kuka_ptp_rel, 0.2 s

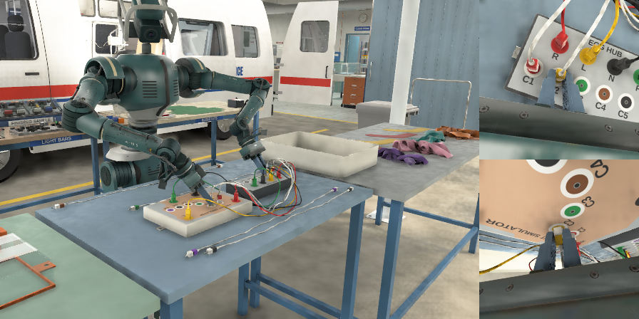R joints 68 45 -89 81 98 -40 -35, 566 -168 63, 30 52 -80, -87 50 1, 12. L joints 79 51 -115 117 25 -66 99, 478 232 60, 61 11 -79, 16 -99 -2, 12. Torso joints 492. Base. Camera 1469 -1053 523, -64 73 -25, 75 66 2

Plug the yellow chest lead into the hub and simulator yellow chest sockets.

R: PTP_REL {A1 -0.14, A2 0.11, A3 0.00, A4 0.23, A5 -0.10, A6 0.23, A7 0.05}
R: GRIP(26.8)
L: PTP_REL {A1 -0.05, A2 -0.10, A3 0.01, A4 -0.16, A5 0.12, A6 -0.05, A7 -0.02}
L: GRIP(26.8)
